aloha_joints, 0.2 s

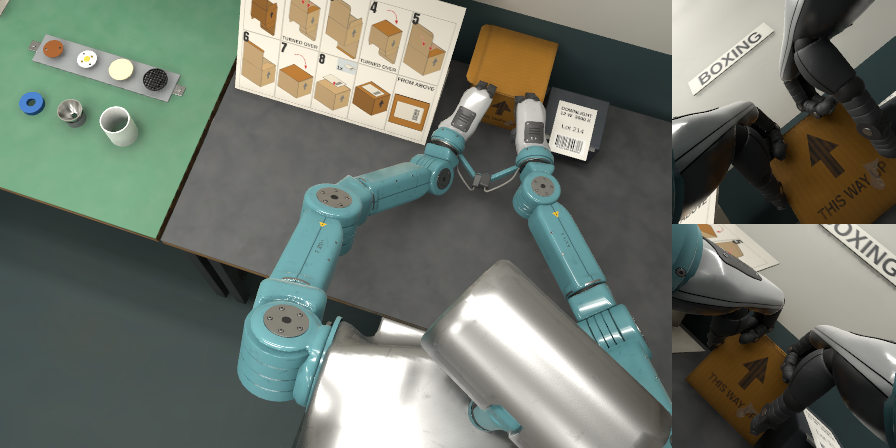R joints 42 -1 -47 54 -56 -24 86, 670 4 920, 68 15 -72, 70 16 70, 34, tips 15 -17 121, 19 30 88, 5 34 85. L joints 56 9 -90 43 106 48 -34, 688 71 928, 86 -17 -48, -46 10 -88, 13, tips -18 1 118, 21 -27 85, 8 -27 67. Torso joints 370. Base. Camera -48 136 2102, 30 10 -95, 32 -95 0
[0.979, 0.162, -1.572, 0.750, 1.848, 0.842, -0.590, 0.14, -0.018, 0.001, 0.118, 0.021, -0.027, 0.085, 0.008, -0.027, 0.067, 0.736, -0.017, -0.820, 0.950, -0.985, -0.426, 1.495, 0.35, 0.015, -0.017, 0.121, 0.019, 0.030, 0.088, 0.005, 0.034, 0.085, 0.370, 0.000, 0.000, 0.000]

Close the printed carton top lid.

[0.990, 0.104, -1.596, 0.617, 1.809, 0.817, -0.484, 0.00, -0.015, -0.008, 0.121, 0.021, -0.027, 0.086, 0.009, -0.025, 0.069, 0.769, -0.040, -0.810, 0.860, -1.016, -0.386, 1.545, 0.38, 0.016, -0.017, 0.121, 0.019, 0.030, 0.088, 0.004, 0.038, 0.094, 0.369, 0.000, 0.000, 0.000]
